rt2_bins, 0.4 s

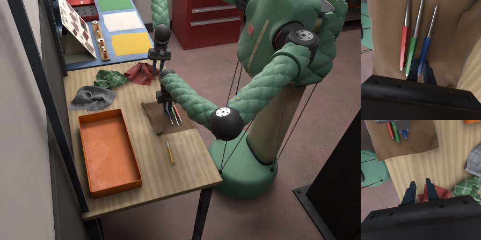R 617 -130 982, 17 18 -97, 98 0 17, 26. L 611 48 865, 0 0 -100, 100 0 0, 14. Base. Camera 966 1176 2011, -25 -65 -72, -95 31 5

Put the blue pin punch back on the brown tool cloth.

0 128 128 128 128 128 128 194 127 129 128 128 128 128 189 128 128 128
